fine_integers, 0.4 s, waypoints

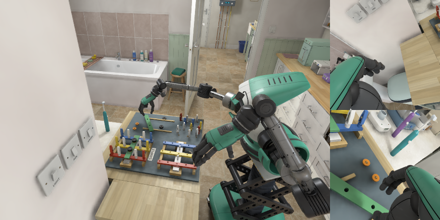R 683 -359 86, 0 0 -100, 98 21 1, 40, tips 15 19 124, 24 74 126, 6 74 125, -10 41 66, -21 39 59. L 472 346 365, 0 0 -100, -100 0 0, 96, tips 15 12 123, 21 -106 124, 4 -106 125, -13 -107 122, -28 -104 102. Base. Camera 671 795 831, -8 -84 -53, -100 9 1
68307,-35851,8563,19682,24485,101,3965,1494,1942,12442,2412,7409,12566,603,7405,12524,-966,4052,6593,-2137,3939,5920,47218,34625,36467,-22208,22213,-55,9600,1507,1200,12308,2109,-10566,12423,398,-10620,12529,-1253,-10689,12154,-2815,-10439,10221,0,0,0

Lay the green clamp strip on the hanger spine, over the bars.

68497,-36667,4721,19939,24201,74,3983,1504,1925,12443,2409,7415,12564,601,7411,12521,-967,4056,6608,-2095,3962,5843,47207,34633,36492,-22203,22213,-58,9600,1507,1200,12309,2109,-10566,12423,398,-10620,12529,-1253,-10689,12154,-2815,-10439,10221,5,-1,-1
